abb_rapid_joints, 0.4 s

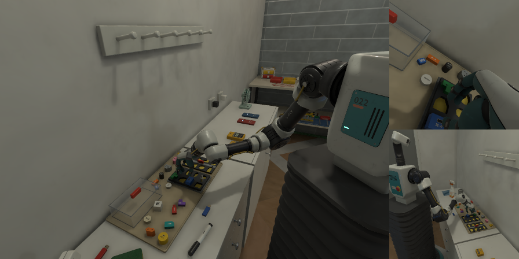R joints -9 31 106 -2 -75 63, 380 -453 898, 1 0 -100, 63 -78 1, 29, tips 15 25 125, 24 69 126, 6 69 126, -10 40 64, -21 39 57. Torso joints 456. Base. Camera 545 267 1487, -26 -86 -45, -95 30 -3
MoveAbsJ [-9.3,31.1,105.6,-2.1,-74.9,62.7], vmax, fine, tool0;
g_MoveTo 28.7;
Set_thumb [14.6,24.9,124.6];
Set_index [23.7,68.6,125.9];
Set_middle [6.1,68.7,125.8];
Set_ring [-9.9,40.3,64.3];
Set_little [-21.3,39.5,57.0];
Set_torso [455.8];
Set_base [0.0,0.0,0.0];

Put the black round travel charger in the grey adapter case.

MoveAbsJ [11.3,23.6,82.6,-12.6,-83.9,74.5], vmax, fine, tool0;
Set_thumb [14.5,25.1,124.6];
Set_index [23.7,68.5,125.9];
Set_middle [6.0,68.2,125.8];
Set_ring [-9.9,40.3,66.3];
Set_little [-21.3,39.5,59.0];
Set_base [0.1,0.2,0.0];
